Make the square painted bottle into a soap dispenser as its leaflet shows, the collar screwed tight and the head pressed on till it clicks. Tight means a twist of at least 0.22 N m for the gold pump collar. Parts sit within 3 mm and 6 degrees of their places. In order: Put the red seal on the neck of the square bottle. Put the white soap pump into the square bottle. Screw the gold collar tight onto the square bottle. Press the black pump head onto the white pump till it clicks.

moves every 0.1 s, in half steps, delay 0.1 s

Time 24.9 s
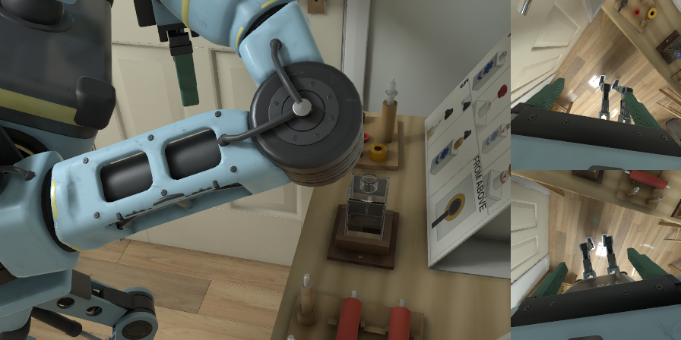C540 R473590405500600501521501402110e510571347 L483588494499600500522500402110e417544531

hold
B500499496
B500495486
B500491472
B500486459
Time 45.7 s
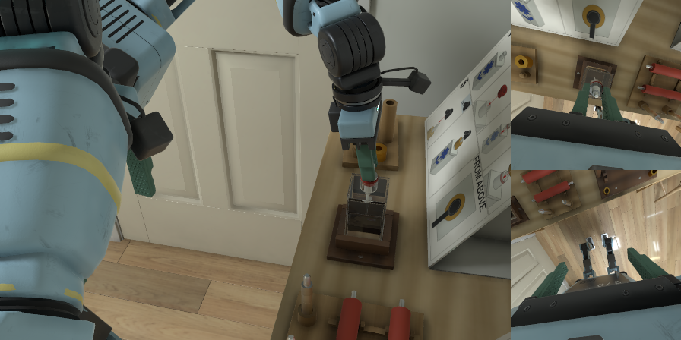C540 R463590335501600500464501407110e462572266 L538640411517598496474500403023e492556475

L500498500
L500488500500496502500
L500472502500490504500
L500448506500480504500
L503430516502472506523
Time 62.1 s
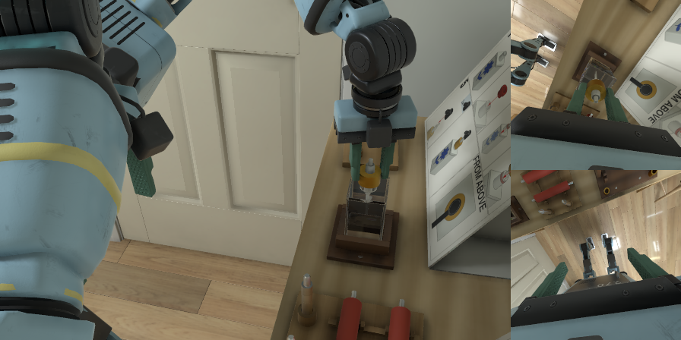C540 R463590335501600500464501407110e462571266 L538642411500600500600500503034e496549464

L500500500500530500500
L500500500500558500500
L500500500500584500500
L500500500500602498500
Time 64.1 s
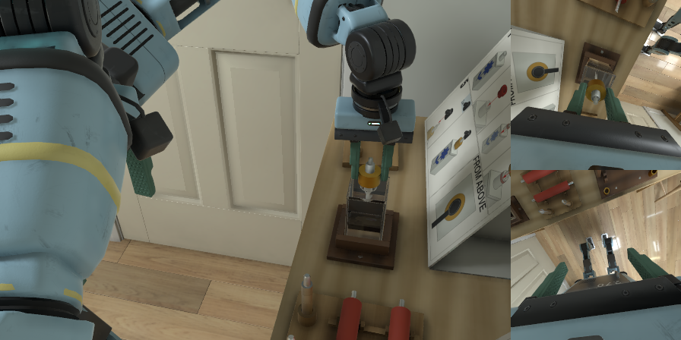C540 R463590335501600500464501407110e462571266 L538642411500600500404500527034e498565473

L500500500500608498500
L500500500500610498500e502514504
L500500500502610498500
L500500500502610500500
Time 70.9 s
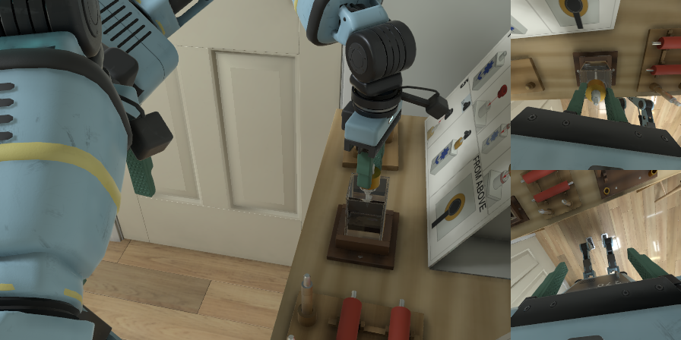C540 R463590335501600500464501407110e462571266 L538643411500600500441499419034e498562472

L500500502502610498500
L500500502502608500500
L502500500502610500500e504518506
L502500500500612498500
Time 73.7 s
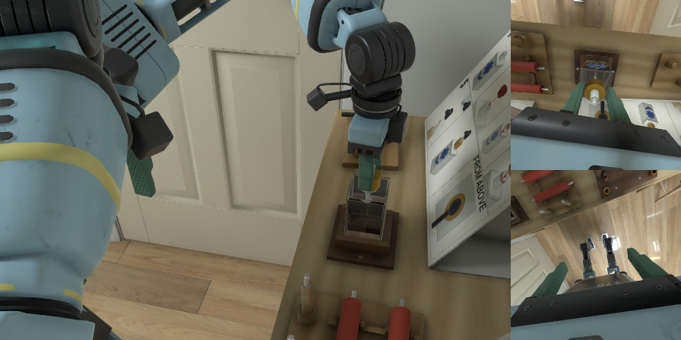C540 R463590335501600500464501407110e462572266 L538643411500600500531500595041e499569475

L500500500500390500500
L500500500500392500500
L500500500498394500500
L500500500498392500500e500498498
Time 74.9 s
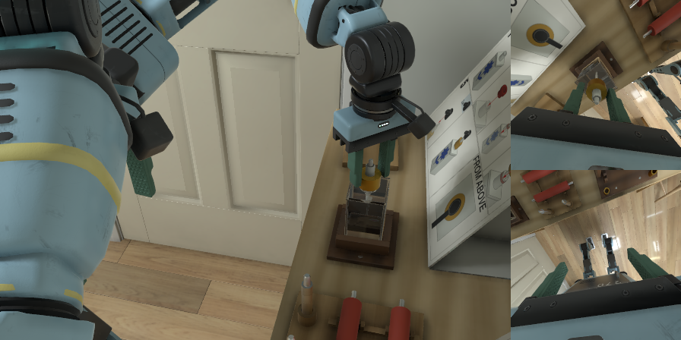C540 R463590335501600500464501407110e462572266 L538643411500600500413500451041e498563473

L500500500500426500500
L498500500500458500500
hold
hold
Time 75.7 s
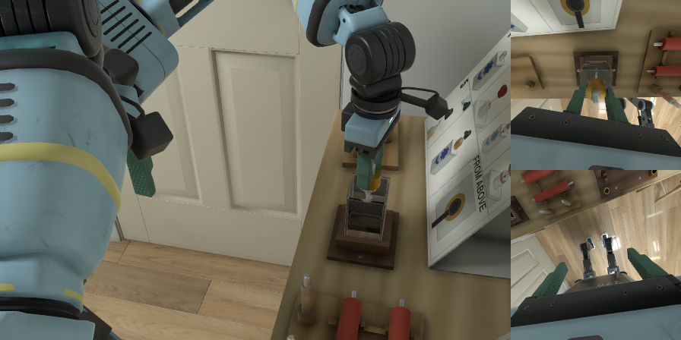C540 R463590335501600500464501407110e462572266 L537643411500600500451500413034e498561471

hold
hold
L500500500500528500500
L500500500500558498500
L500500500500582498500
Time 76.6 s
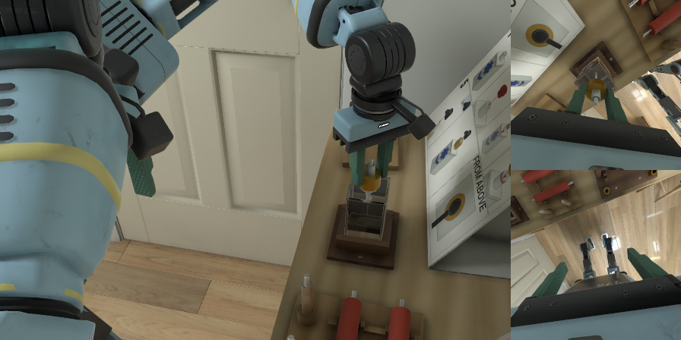C540 R463590335501600500464501407110e462572266 L538643411500600500405500469034e498563472

L500500500500604500500e501516508
L500500500502604500500
L500500502502604498500
L500500502500604498500
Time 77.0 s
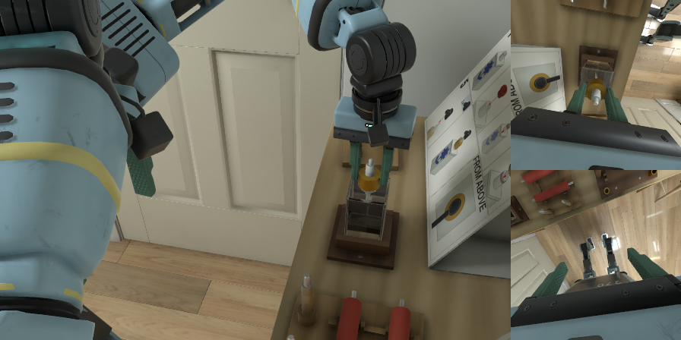C540 R463590335501600500464501407110e462571266 L538643411500600500410500544034e499566474

L500500502500600500500
L498500500502588500500
L498500500502574500500
L498500502502560500500
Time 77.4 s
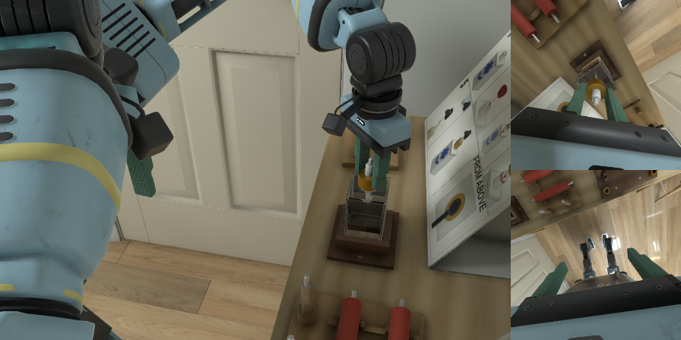C540 R463590335501600500464501407110e462571266 L538643411500600499463501593034e499568474

L500500502502550500500
L500500502502544500500e502510502
L500500502502538500500
L500500502502536500500
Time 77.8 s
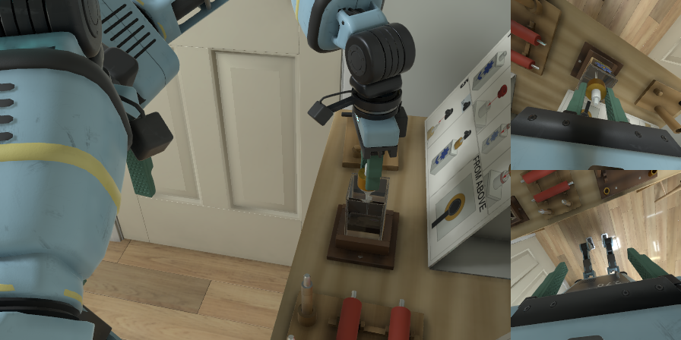C540 R463590335501600500464501407110e462571266 L538643411500600500502500600034e499569475

L500500502502534500500
L500500502500526500500
L500500502500516500500
L500502502500512500500
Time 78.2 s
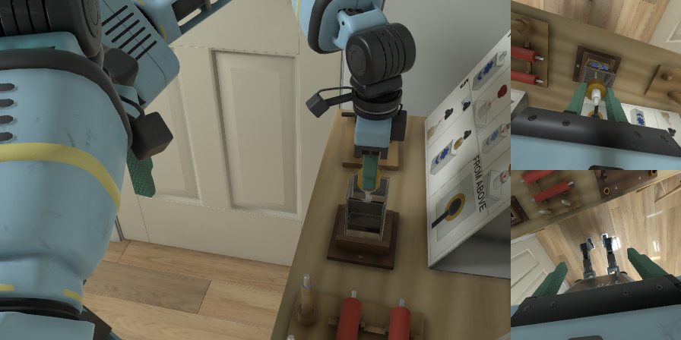C540 R463590335501600500464501407110e462571266 L538643411500600500524500597034e499569475

L500500500500498500500
hold
L500500500500498500500
hold
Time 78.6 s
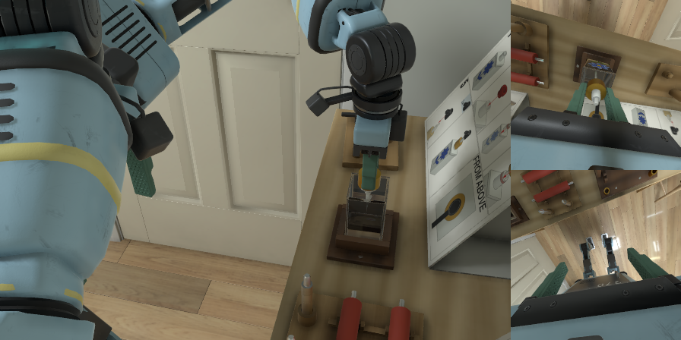C540 R463590335501600500464501407110e462572266 L538643411500600500526500597034e499569475

hold
L500500500500514500500
L500500500500526500500
L500500500500520500500
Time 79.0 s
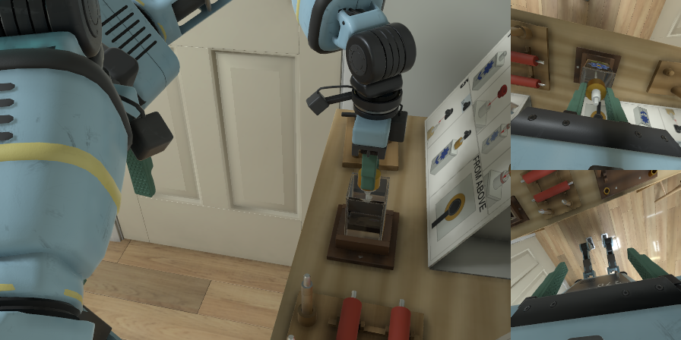C540 R463590335501600500464501407110e462572266 L538643411500600500532500595034e499569475

hold
hold
L498500502500504500515
L498500502500504500510
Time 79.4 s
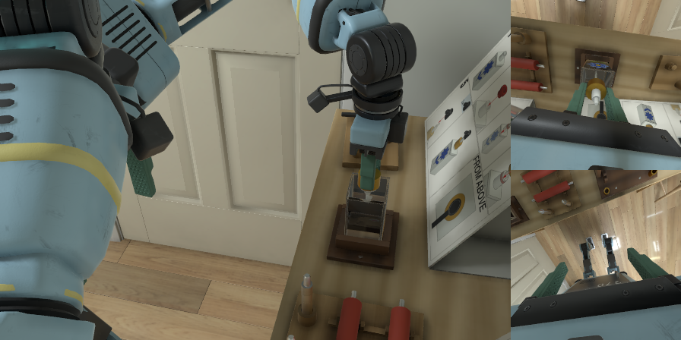C540 R463590335501600500464501407110e462572266 L538643411500600500536500593034e499569475

hold
hold
L502498498
L500486500
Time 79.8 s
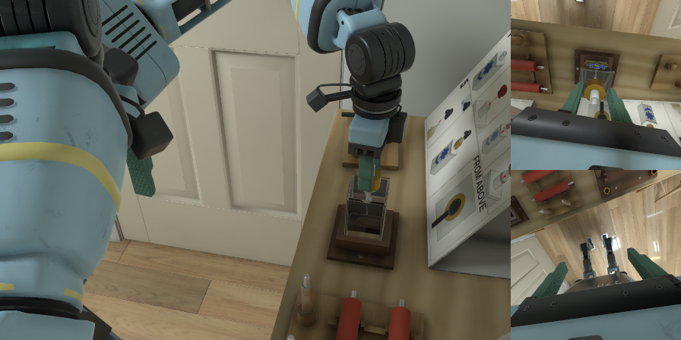C540 R463590335501600500464501407110e462572266 L538643411500600500538500593044e499570475

L500470500
L500446504
L501432510500496500490
L502444532500474502500
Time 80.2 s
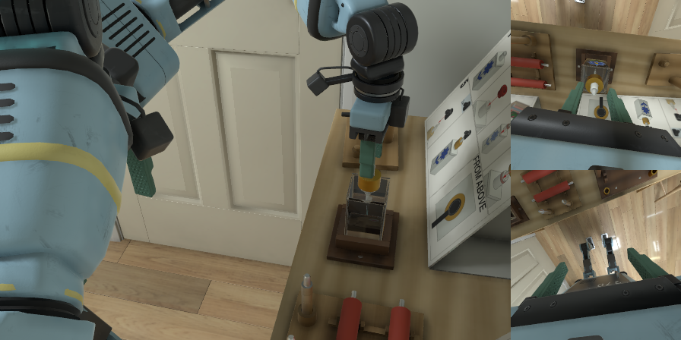C540 R463590335501600500464501407110e462572266 L538635411500600500538500593043e497568476

L504464556500448502500
L507482575500422504500
L507494579500408506500
L507498577500402506500e467536540
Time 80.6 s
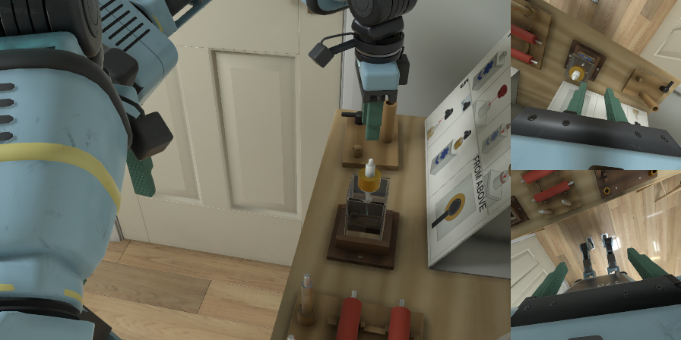C540 R463590335501600500464501407110e462572266 L539628424498600499494501600034e491568482

L507498573500400504500
L505498571500400504500
L505496569498400504500
L508498567496400504500
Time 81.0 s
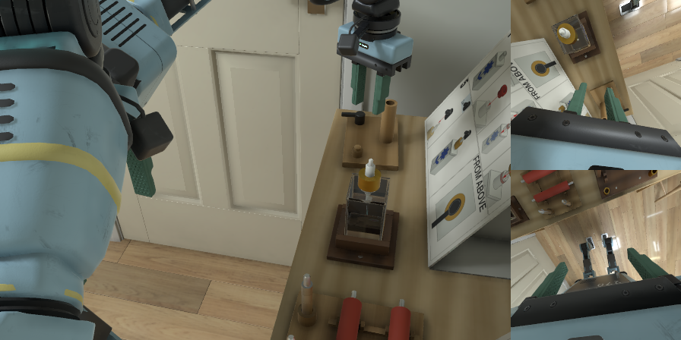C540 R463590335501600500464501407110e462572266 L540627439497600496428500570034e484576490

L508498565496400504500
L508498563496400502500
L508498565496400502500
L508500567496400502500
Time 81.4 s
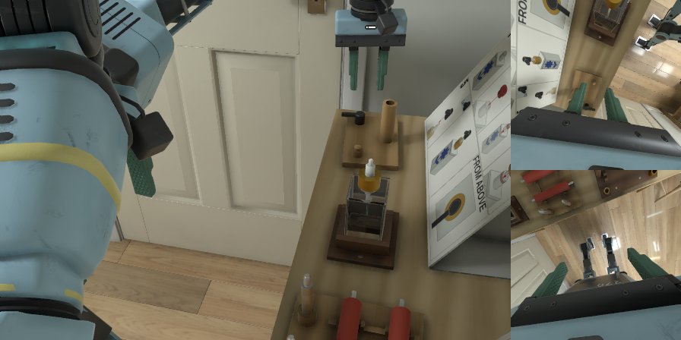C540 R463590335501600500464501407110e462572266 L542627453500600491400500502034e477585496

L509502569496398500500
L509506571496400498500
L509512575498400498500e475540510
L509522577498400498500
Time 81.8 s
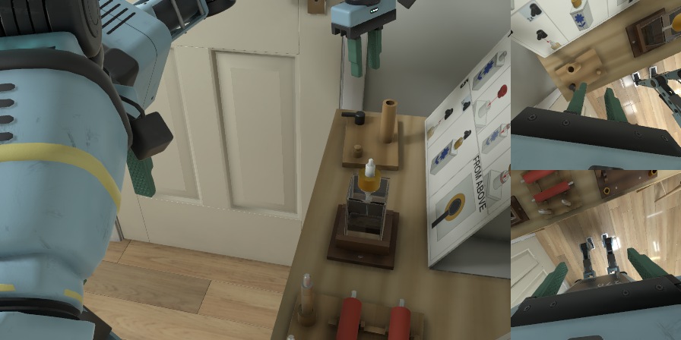C540 R463590335501600500464501407110e462572266 L544628470509599492432500427034e470597500

L509536581498404498500
L509554577498430498500
L509574571500456498500
L506590555500480500500
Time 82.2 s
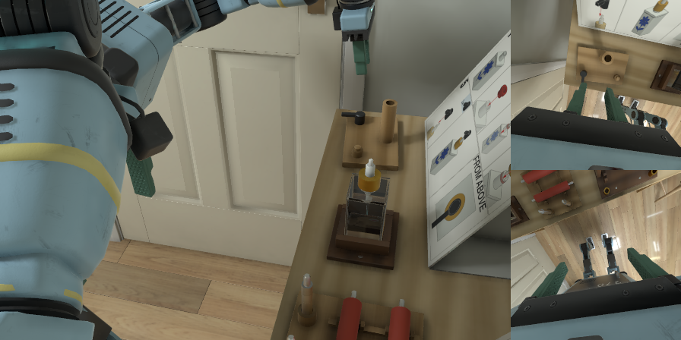C540 R463590335501600500464501407110e462572266 L546637485513599496477499403034e466604501

L503596538500494500500
L503588520e486516501
L501574508
L500552504
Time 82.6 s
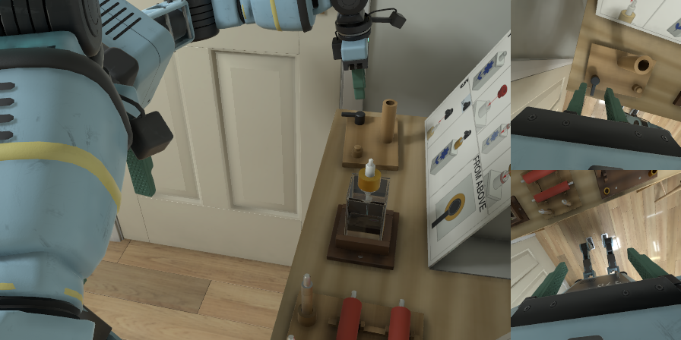C540 R463590335501600500464501407110e462571266 L546656492513599497482499402034e463609501

L500532502
L500514500
hold
L500500498
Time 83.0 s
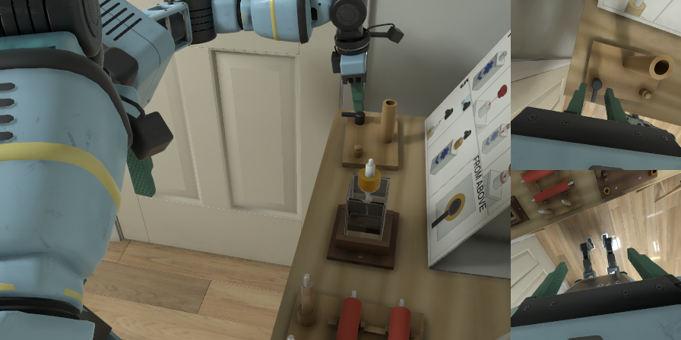C540 R463590335501600500464501407110e462571266 L546662492514599497482499402034e462610501

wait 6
L500500498
hold
hold
hold
L500508500
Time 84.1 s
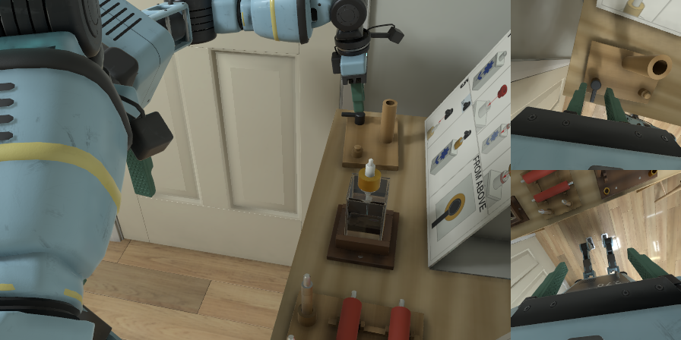C540 R463590335501600500464501407110e462571266 L546662492514599497482500402034e462610501

L502518498
L502528498
L502534498
L502530498
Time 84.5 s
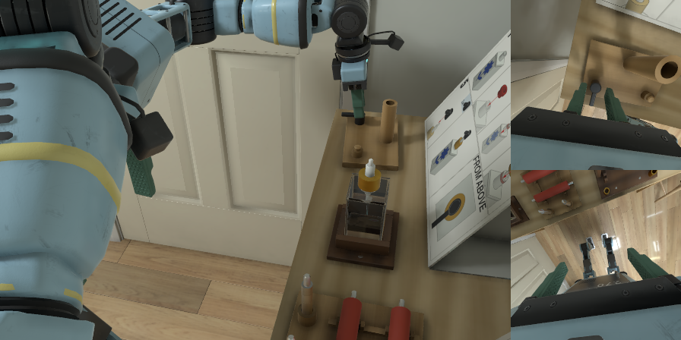C540 R463590335501600500464501407110e462571266 L547667492513599497482500402034e462610501

L500520500
L500508500
hold
hold
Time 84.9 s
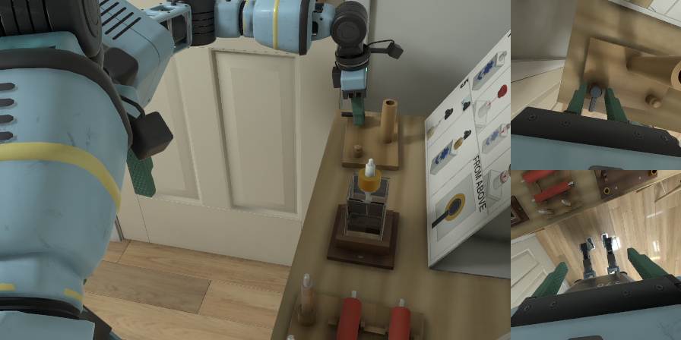C540 R463590335501600500464501407110e462571266 L547670492513599497482499402034e463611500

hold
L500500500500500500480
hold
hold
hold
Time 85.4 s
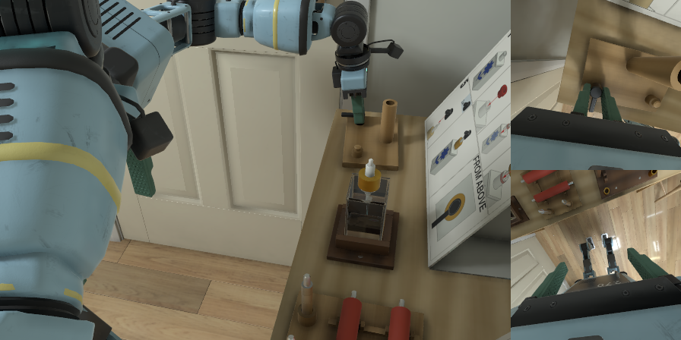C540 R463590335501600500464501407110e462571266 L547670492514599497482499402021e463611500

L500492500
L500478500500500500492
L499464492500502500500
L496454476
L493450451500502500500
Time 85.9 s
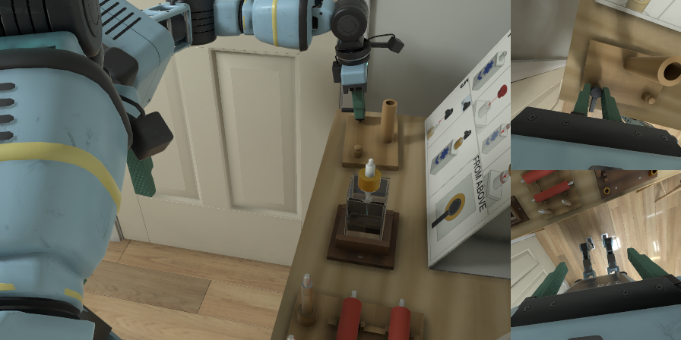C540 R463590335501600500464501407110e462571266 L547666491514599497481499402021e462611501

L491450425500502500500
L490452407500504500500
L490454403
L490454403500504502500
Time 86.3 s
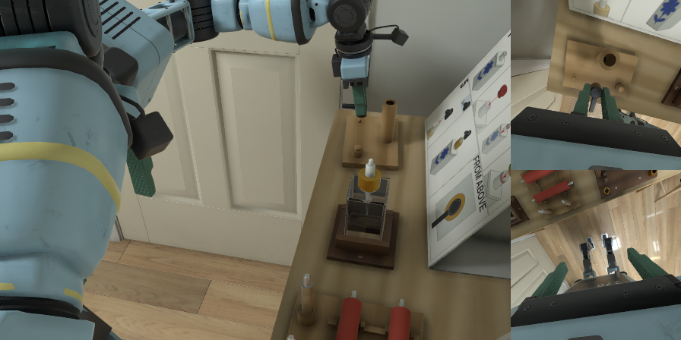C540 R463590335501600500464501407110e462571266 L545655476514599497479500402021e464609501

L489452401
L489454401498504500500
L489454399498504500500
L489454401498504500500
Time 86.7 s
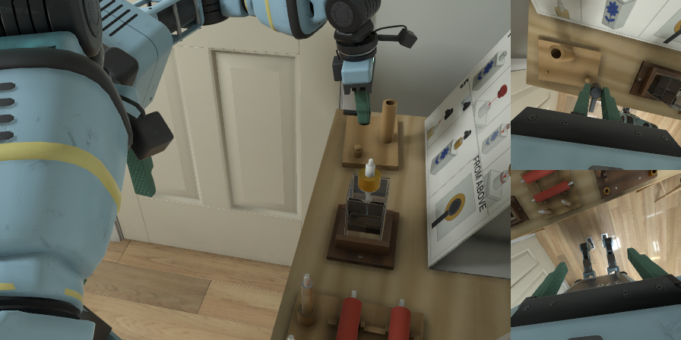C540 R463590335501600500464501407110e462571266 L543645455514599497477501403021e471598499

L489452401498504500500e546416471
L489454401498504502500
L489454399498506502500
L490454405
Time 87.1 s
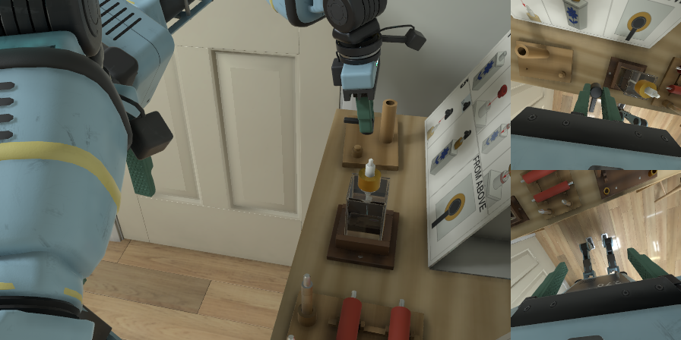C540 R463590335501600500464501407110e462571266 L540635434513599497475500403021e481579493

L490456411498504500500
L491466423
L494482443
L496498466500502500500
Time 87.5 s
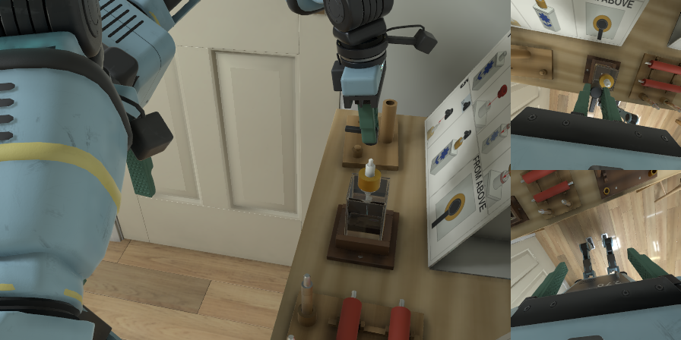C540 R463590335501600500464501407110e462571266 L538626415513599496472500404021e489563482

L499512484
L500514496
L500508500
hold
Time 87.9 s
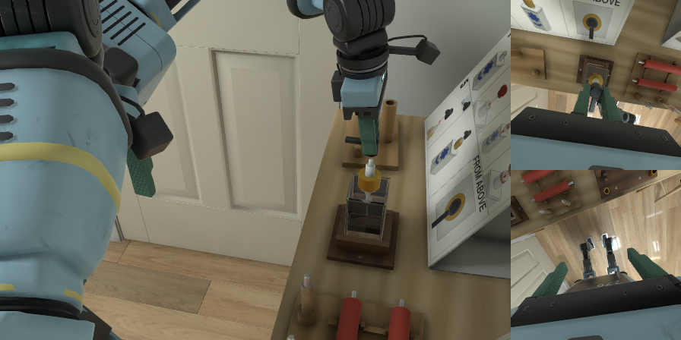C540 R463590335501600500464501407110e462571266 L537628411513599496471500404021e491561479

hold
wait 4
L502508498500498500500
L502514498500496500500
L500516498
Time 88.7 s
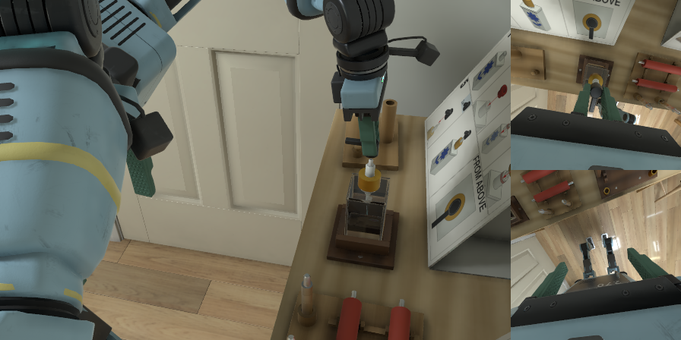C540 R463590335501600500464501407110e462571266 L537628411513599496472500404021e492561478

L500514500
L500514500
L500514500
L500516500
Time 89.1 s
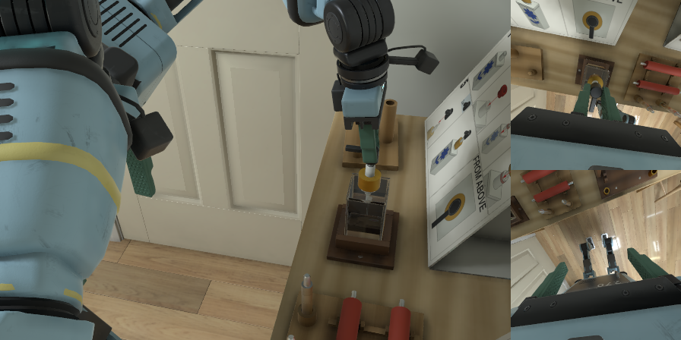C540 R463590335501600500464501407110e462571266 L538631410513599496473500404021e492561478

L500518500
L500520500
L500520500
hold
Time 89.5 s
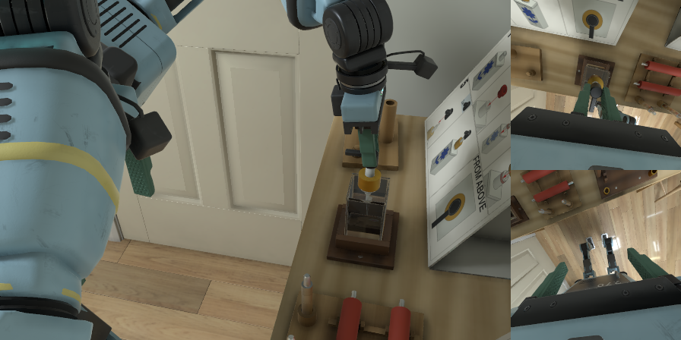C540 R463590335501600500464501407110e462571266 L538633410514599496473500404021e493562478

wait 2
L500508500
L500502500500500502514
L500500500500500502510
hold
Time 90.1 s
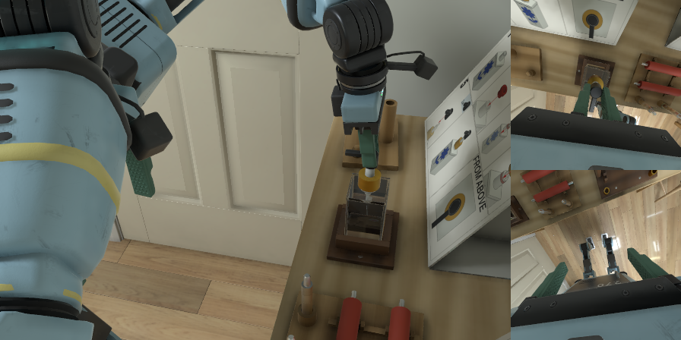C540 R463590335501600500464501407110e462572266 L538633410514599496473500404024e493562478

hold
L500498500
L500486500
L500470500
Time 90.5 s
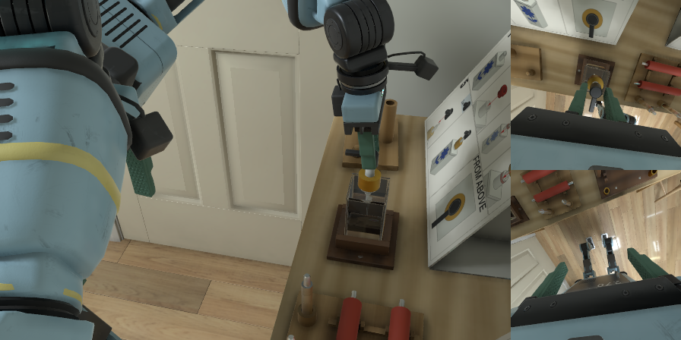C540 R463590335501600500464501407110e462571266 L537633410513599496473500404031e493562478

L492444497
L484426495500500500519e484484507
L474424492
L469440490
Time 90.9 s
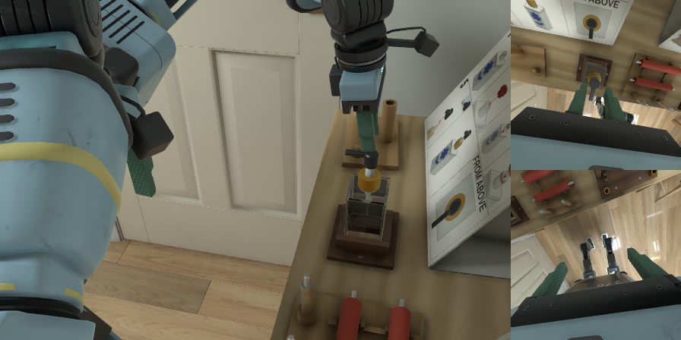C540 R463590335501600500464501407110e462572266 L536622410513599496473500404037e490559478

L475460490
L482476495
L492490497
hold
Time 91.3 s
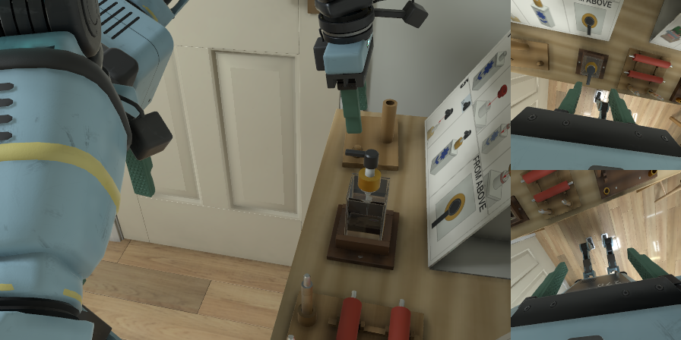C540 R463590335501600500464501407110e462572266 L531612408513599496473500404050e488556479

hold
L500500500
hold
hold
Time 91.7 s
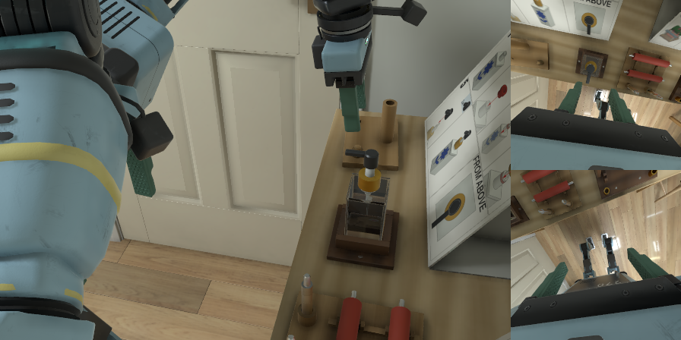C540 R463590335501600500464501407110e462572266 L530612408513599496473500404050e488555479

hold
hold
hold
hold
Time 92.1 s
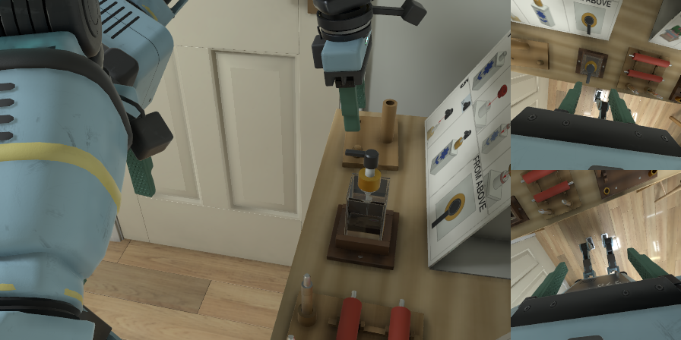C540 R463590335501600500464501407110e462572266 L530612408513599496473500404050e488555479

done
